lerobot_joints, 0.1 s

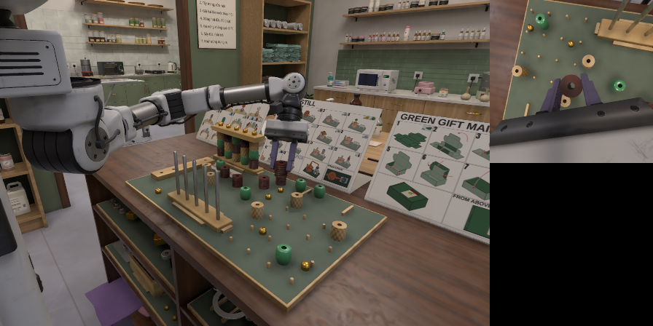R joints -38 90 81 90 60 103 96, 691 -115 152, -44 -22 -87, -43 90 -1, 34. Torso joints 603. Base. Camera 137 -560 431, 64 68 -36, 73 -69 1
{"j1.pos": -38.0, "j2.pos": 90.3, "j3.pos": 81.0, "j4.pos": 90.5, "j5.pos": 60.0, "j6.pos": 103.5, "j7.pos": 96.2, "grip.pos": 31, "t1.pos": 602.9, "forward.pos": 0.0, "left.pos": 0.0, "turn_left.pos": 0.0}

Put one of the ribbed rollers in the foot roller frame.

{"j1.pos": -45.2, "j2.pos": 97.4, "j3.pos": 85.3, "j4.pos": 96.3, "j5.pos": 53.2, "j6.pos": 102.0, "j7.pos": 103.1, "grip.pos": 20, "t1.pos": 604.4, "forward.pos": 0.1, "left.pos": 0.0, "turn_left.pos": 0.0}
